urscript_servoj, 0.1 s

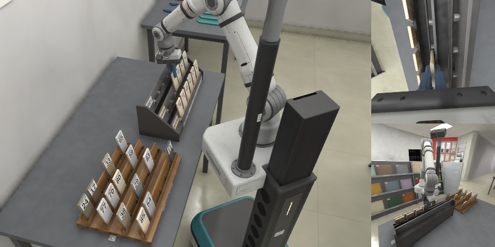R joints -25 33 102 -7 56 66, 521 190 175, -12 -16 -98, 59 78 -21, 6. Torso joints 591. Base. Camera -706 648 1113, 66 -28 -69, -38 -92 1
servoj([-0.4345, 0.5733, 1.7760, -0.1179, 0.9785, 1.1513])
rq_move(241)
set_torso([0.591])
set_base([0.000, 0.000, 0.0000])

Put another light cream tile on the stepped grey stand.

servoj([-0.4342, 0.5904, 1.7897, -0.1205, 0.9458, 1.1559])
rq_move(254)
